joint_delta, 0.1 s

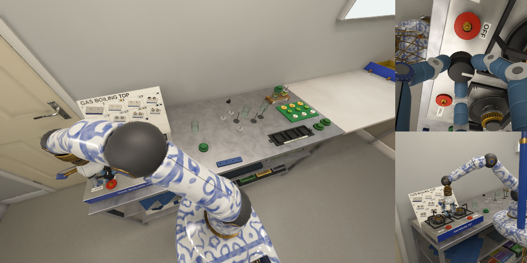R joints -63 33 -9 84 5 64 67, 340 433 1036, -1 -1 -100, 97 -24 0, 28, tips 0 -22 146, 19 11 146, -19 11 146. Torso joints 577. Base. Camera 13 128 1596, 61 -19 -77, -31 -95 0

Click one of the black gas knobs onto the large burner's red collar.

R490552507473506470519486t500508497i489494495m511494495 B500500500
